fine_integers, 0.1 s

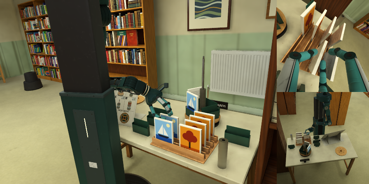R 32 -346 881, -24 -67 -71, -94 34 0, 35, tips 0 -26 152, 23 13 152, -22 13 152. Base. Camera -884 -548 1333, 88 34 -32, 33 -94 -8
3237,-34582,88068,14007,-19942,5845,3550,0,-2578,15249,2300,1328,15215,-2235,1291,15209,0,0,0

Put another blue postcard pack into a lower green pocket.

3243,-34599,86127,14005,-19946,5858,3488,0,-2427,15251,2206,1277,15213,-2162,1256,15163,0,0,-2
